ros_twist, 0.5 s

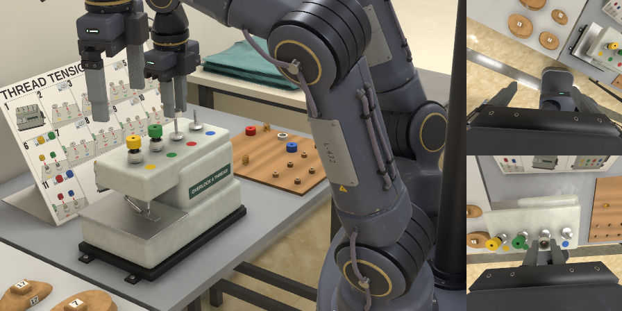R 494 -150 256, 0 0 -100, -34 -94 0, 24. L 424 223 430, 0 0 -100, 0 -100 0, 110. Base. Camera -12 1118 808, 27 -86 -43, -96 -28 -3

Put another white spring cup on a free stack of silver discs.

right_twist: {linear: {x: -0.001, y: -0.002, z: -0.009}, angular: {x: 0.00, y: 0.00, z: 0.00}}
right_gripper: {position: 0.016}
left_twist: {linear: {x: 0.000, y: 0.000, z: 0.000}, angular: {x: 0.00, y: 0.00, z: 0.00}}
left_gripper: {position: 0.110}
cmd_vel: {linear: {x: 0.000, y: 0.000}, angular: {z: 0.000}}
